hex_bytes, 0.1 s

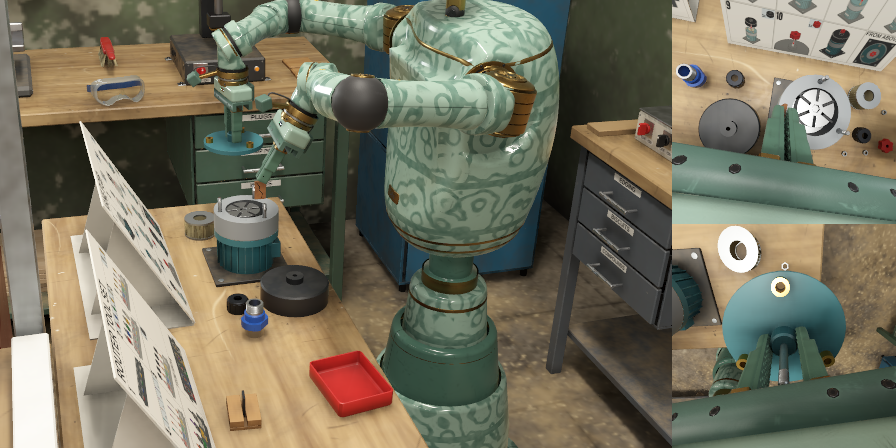R -199 779 1993, 0 100 0, -46 1 89, 27. L -113 749 1706, -48 87 -12, -26 0 97, 3. Base. Camera 979, 2 45 90, 100 -4 0

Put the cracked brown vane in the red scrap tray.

800800800800800800FD87F76CE8287F0809828FFF800800800
